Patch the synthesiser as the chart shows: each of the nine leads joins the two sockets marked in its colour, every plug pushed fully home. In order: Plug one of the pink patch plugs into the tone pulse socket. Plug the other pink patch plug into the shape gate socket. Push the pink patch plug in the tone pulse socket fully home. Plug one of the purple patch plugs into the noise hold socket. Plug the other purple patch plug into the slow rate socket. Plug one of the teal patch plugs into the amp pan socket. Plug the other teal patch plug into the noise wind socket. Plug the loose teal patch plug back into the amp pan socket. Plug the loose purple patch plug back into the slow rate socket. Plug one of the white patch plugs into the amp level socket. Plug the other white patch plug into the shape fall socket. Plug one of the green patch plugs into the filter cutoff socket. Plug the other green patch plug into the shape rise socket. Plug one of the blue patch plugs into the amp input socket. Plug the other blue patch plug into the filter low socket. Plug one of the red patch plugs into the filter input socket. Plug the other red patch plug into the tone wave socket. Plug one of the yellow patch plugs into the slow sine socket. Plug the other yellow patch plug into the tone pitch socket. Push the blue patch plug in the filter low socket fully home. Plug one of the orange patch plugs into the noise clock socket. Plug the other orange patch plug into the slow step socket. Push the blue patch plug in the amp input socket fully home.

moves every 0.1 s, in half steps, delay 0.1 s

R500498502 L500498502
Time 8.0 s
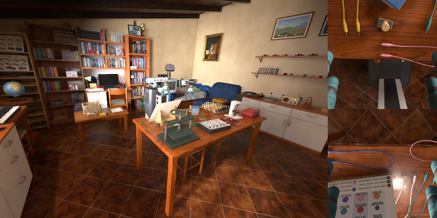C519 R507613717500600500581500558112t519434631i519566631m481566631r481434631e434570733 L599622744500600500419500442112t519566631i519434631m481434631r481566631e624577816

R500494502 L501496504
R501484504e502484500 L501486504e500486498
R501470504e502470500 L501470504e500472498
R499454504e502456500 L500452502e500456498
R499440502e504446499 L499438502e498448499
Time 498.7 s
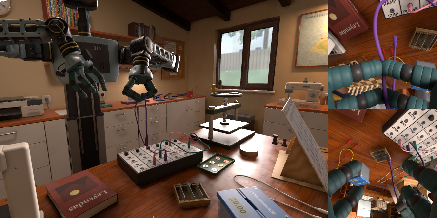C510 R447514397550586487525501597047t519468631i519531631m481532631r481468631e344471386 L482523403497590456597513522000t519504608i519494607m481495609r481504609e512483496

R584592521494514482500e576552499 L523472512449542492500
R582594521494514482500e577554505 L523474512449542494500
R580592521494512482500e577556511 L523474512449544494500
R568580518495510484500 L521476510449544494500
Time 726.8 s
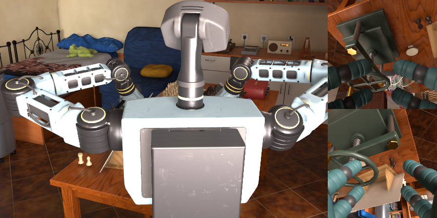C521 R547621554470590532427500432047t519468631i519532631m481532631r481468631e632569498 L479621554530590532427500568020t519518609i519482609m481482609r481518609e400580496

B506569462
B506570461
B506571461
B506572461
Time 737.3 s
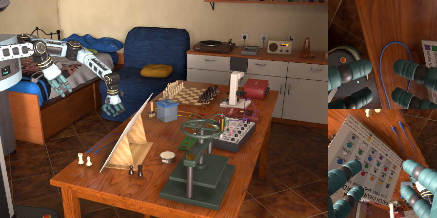C521 R391621637536590525442500582047t519468631i519532631m481532631r481468631e323569564 L432692731500600500584500445020t519518609i519482609m481482609r481518609e373605769

L493594480501548498500
L494588487501534498500
L495580492
L497570497
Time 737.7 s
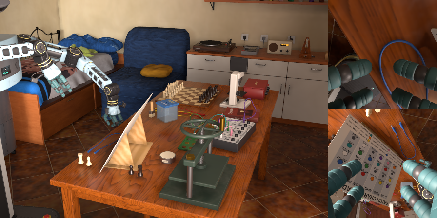C521 R391621637536590525442500582047t519468631i519532631m481532631r481468631e323569564 L431707728499600500566500425020t519518609i519482609m481482609r481518609e374613761

L496560499
L497544501
L497530501
hold
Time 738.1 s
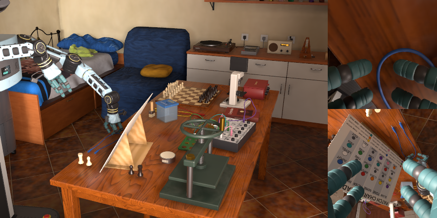C521 R391621637536590525442500582047t519468631i519532631m481532631r481468631e323569564 L431718727500600500564500423020t519518609i519482609m481482609r481518609e373620754

hold
hold
hold
Lt500495500i500504500m500505500r500495500
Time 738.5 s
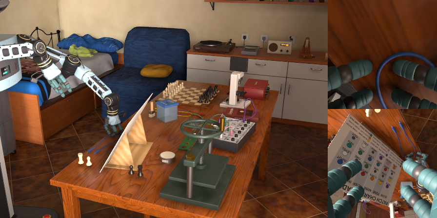C521 R391621637536590525442500582047t519468631i519532631m481532631r481468631e323569564 L431720727500600500564500423019t519518609i519482609m481482609r481518609e372622753

hold
Li500504500
Lt500496501i500504501m500504501r500496501
Lt500496501i500504501m500504501r500496501
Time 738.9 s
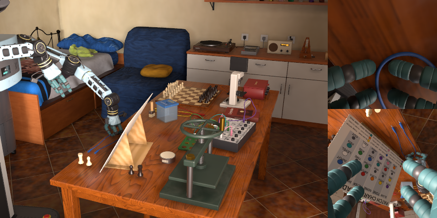C521 R391621637536590526442500582047t519468631i519532631m481532631r481468631e323569564 L431720727500600500564500423011t519513608i519486608m481486608r481513608e372622753

L497502503t500496501i500504501m500504501r500496501
Lt500495500i500505500m500505500r500495500
Lt500495500i500505500m500505500r500495500
Lt500495500i500505500m500505500r500495500
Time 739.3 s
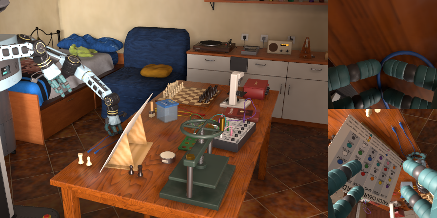C521 R391621637536590526442500582047t519468631i519532631m481532631r481468631e323569564 L431720727500600500564500423000t519507609i519491609m481492609r481508609e372622753

Lt500495500i500505500m500505500r500495500
Lt500495500i500505500m500505500r500495500
Lt500498499i500503499m500506499r500494499
Lt500498498i500503498m500503498r500497498
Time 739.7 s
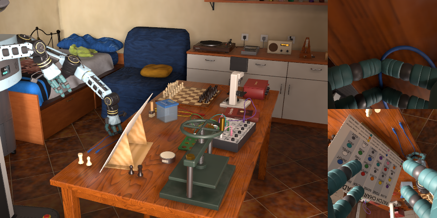C521 R391621637536590526442500582047t519468631i519532631m481532631r481468631e323569564 L431719727501600500564499423000t519505611i519492611m481493611r481506611e372621753

Lt500496496i500506495m500506495r500494495
hold
hold
hold
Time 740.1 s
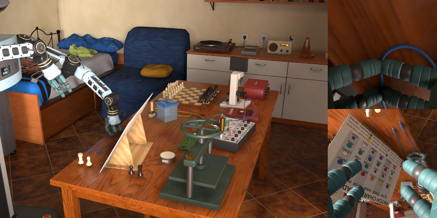C521 R391621637536590526442500582047t519468631i519532631m481532631r481468631e323569564 L431719727500600500564500423000t519505610i519492610m481494610r481506610e372622753

hold
L495496502t500495496i500508495m500507495r500492495
L495490502t500491493i500514489m500514489r500486489
L497480503t500486488i500520481m500519481r500480481
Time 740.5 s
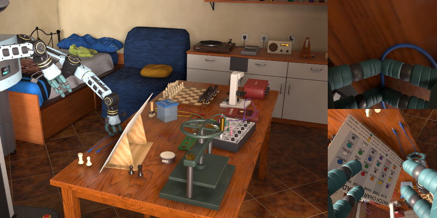C521 R391621637536590526442500582047t519468631i519532631m481532631r481468631e323569564 L431719727500600500564500423000t519505609i519493609m481494609r481506610e372621753

L497472501t500485486i500521478m500521478r500479478
L497464501
L496462500
L497470501
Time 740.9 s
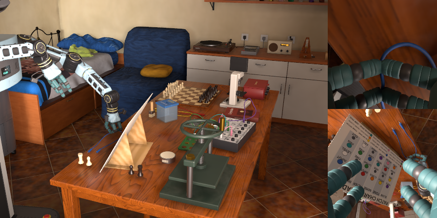C521 R391621637536590525442500582047t519468631i519532631m481532631r481468631e323569564 L431715727500600500564500423000t519504609i519493609m481494609r481505610e373619756

L497482501
hold
hold
hold
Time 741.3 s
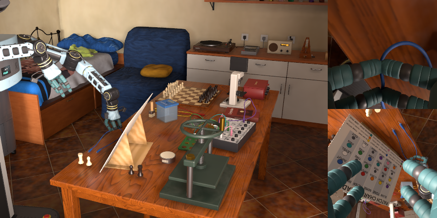C521 R391621637536590525442500582047t519468631i519532631m481532631r481468631e323569564 L431712727500600500564500423000t519504609i519493609m481494609r481505610e373616759

Lt500486488m500508501r500492501
Lm500500505r500501505
Lm500495506r500505506
Lm500493506r500507506
Lm500493505r500507505
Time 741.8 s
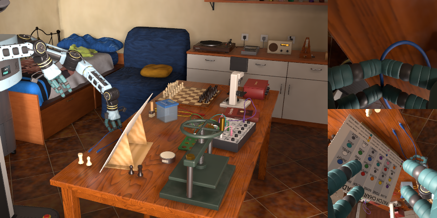C521 R391621637536590525442500582047t519468631i519532631m481532631r481468631e323569564 L431712727500600500564500423000t519504610i519493609m481493615r481507615e373616759

Lm500494505r500506505
Lm500495505r500505505
Lm500495504r500505504
Lm500495504r500505504
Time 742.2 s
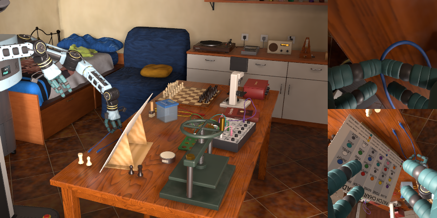C521 R391621637536590525442500582047t519468631i519532631m481532631r481468631e323569564 L431712727500600500564500423000t519504610i519493609m481485621r481515621e373616759

Lm500495504r500505504
Lm500495504r500505504
Lm500495504r500505504
Lm500495503r500506503
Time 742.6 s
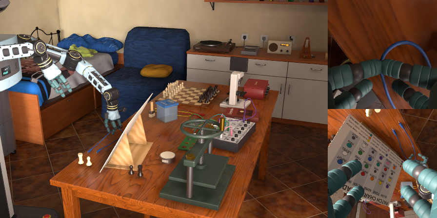C521 R391621637536590525442500582047t519468631i519532631m481532631r481468631e323569564 L431712727500600500564500423000t519504610i519493609m481479626r481521626e373616759

Lm500495503r500506503
Lm500507502r500493502
Lm500507502r500492502
Lm500509501r500491501
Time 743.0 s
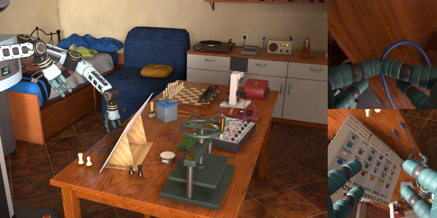C521 R391621637536590525442500582047t519468631i519532631m481532631r481468631e323569564 L431712727500600500564500423000t519504610i519493609m481475630r481525630e373616759

Lm500510499r500489499
Lm500511498r500488498
Lm500512498r500488498
Lm500510498r500491498
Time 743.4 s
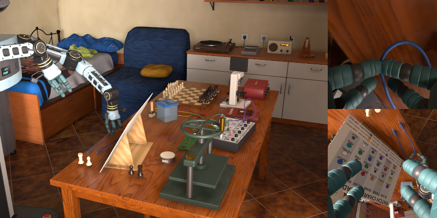C521 R391621637536590525442500582047t519468631i519532631m481532631r481468631e323569564 L431712727500600500564500423000t519504610i519493609m481487630r481512630e373616759

hold
hold
hold
L493470491
L488442481
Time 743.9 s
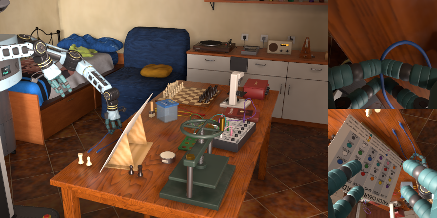C521 R391621637536590525442500582047t519468631i519532631m481532631r481468631e323569564 L431712727500600500564500423000t519504610i519493609m481494629r481507629e373616759

L481412465
L476398455499500502500e507440526
L472390444496500505500e507440520
L468386439492500510500
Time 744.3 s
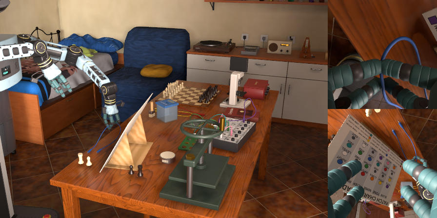C521 R391621637536590526442500582047t519468631i519532631m481532631r481468631e323569564 L428700722501600500564499423000t519504610i519493609m481494629r481507629e374609764

L465388435487500518500
L464388431480500525500
L466388432476500529500
L465386433475502533500
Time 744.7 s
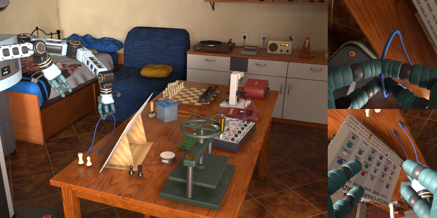C521 R391621637536590526442500582047t519468631i519532631m481532631r481468631e323569564 L423682712494600493565499424000t519504610i519493609m481494629r481507629e375601766

L466384436472502534500
L470382437472498534500
L477378442472488530500
L486376448471478525500
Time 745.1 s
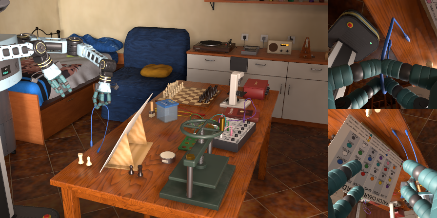C521 R391621637536590525442500582047t519468631i519532631m481532631r481468631e323569564 L418663700476595479565499424000t519504609i519493609m481494629r481507629e376597765

L494374455473464520500
L500370461477454517500
L503368463478448513500e490460522
L507368464479446511500
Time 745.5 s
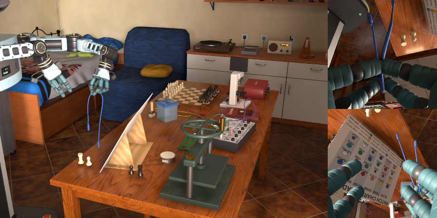C521 R391621637536590526442500582047t519468631i519532631m481532631r481468631e323569564 L416642692471587461577497437000t519504609i519493609m481494629r481507629e376593766

L507370464479444511500
R499500502 L505370463478444513500
R504512506501500498500 L503372463479444511500
R510530514504500495500 L505378463478444509500
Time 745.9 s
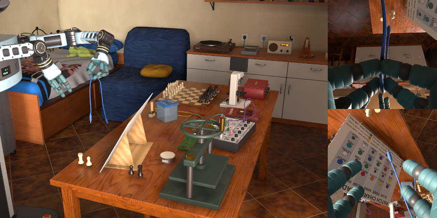C521 R391621637536590526442500582047t519468631i519532631m481532631r481468631e323569564 L418620685481580443594497465000t519504609i519493609m481494629r481507629e374586770

R522560527508498490500 L505396459474440505500
R533584538509498486500e541520511 L506414455472434500500
R539602545511496483500e552526520 L506430451472430496500
R542608548513496482500e557532524 L506438451471426493500
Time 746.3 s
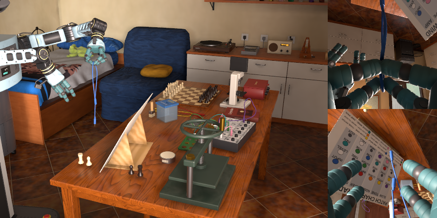C521 R395629641539588528442500581047t519468631i519532631m481532631r481468631e327571565 L420601678501571430600498500000t519504609i519493609m481494629r481507629e371580774

R544610549514496480500 L505442448469426492500
R542608548513496482500 L505444448469428491500
R533594542513498483500 L501452453473440492500
R524574533509498486500 L499462463479454492500
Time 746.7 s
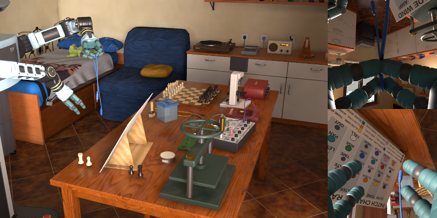C521 R403648649547581535440500580047t519468631i519532631m481532631r481468631e337578570 L422591669536558427591498542000t519504609i519493609m481494629r481507629e368572776

R514544520 L498476478487472495500
R505520510 L497486490493486497500
hold
R497500501501500498500 L497498501498498499500
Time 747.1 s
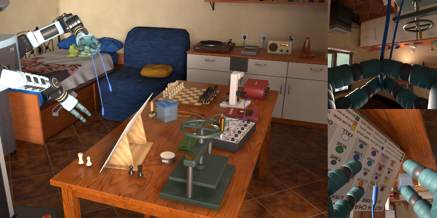C521 R406657653551577539439500579047t519468631i519532631m481532631r481468631e342584572 L423586664552551431580500560000t519504609i519493609m481494629r481507629e367567774

R497500501
hold
hold
hold
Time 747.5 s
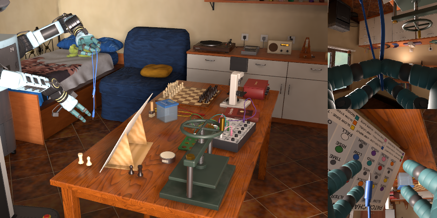C521 R406657653551577539439500579047t519468631i519532631m481532631r481468631e342585572 L423586664553550431579500561000t519504609i519493609m481494629r481507629e367567774

hold
hold
hold
hold
